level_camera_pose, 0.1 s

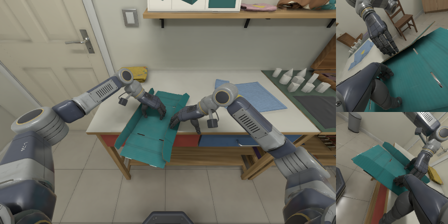R 79 477 356, 3 100 0, -96 3 27, 96, tips 15 -12 123, 20 112 121, 4 108 125, -13 109 121, -28 104 102. L -74 498 453, 1 100 1, -99 1 12, 63, tips 16 -7 124, 21 -85 126, 4 -85 125, -12 -84 122, -28 -87 109. Base. Head 0 46. Camera 1315, 0 72 70, 100 0 0
R520619339503600500404503527096t500500500i500500500m500500500r500500500l500500500 L482625363501600501401501512063t500500500i500500500m500500500r500500500l500500500 B500500500 E500500

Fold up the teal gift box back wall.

R519621339505600499404505527096i500503498m499514497r500499501 L481627363499600501401499512063t501497500i500496499m500497501 E500499
